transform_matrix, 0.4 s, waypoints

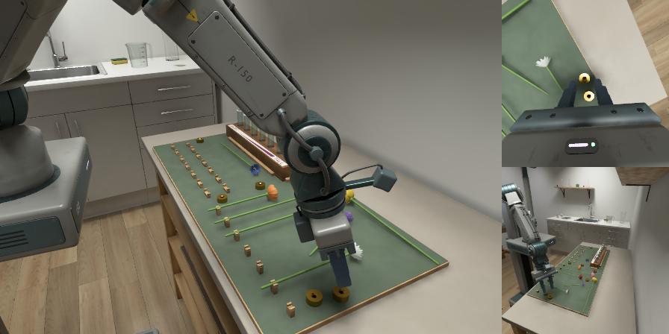R 565 -340 896, 26 -9 -96, -32 -95 0, 36. Base. Camera 312 -679 1273, 28 85 -44, 95 -32 -2
matrix: 0.911 -0.319 0.260 0.565 -0.306 -0.948 -0.090 -0.340 0.275 0.002 -0.961 0.896; gripper: 0.036
base: 0.000 0.000 0.000

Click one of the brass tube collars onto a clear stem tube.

matrix: 0.911 -0.319 0.261 0.569 -0.306 -0.948 -0.090 -0.339 0.276 0.002 -0.961 0.876; gripper: 0.042
base: 0.001 0.000 0.000
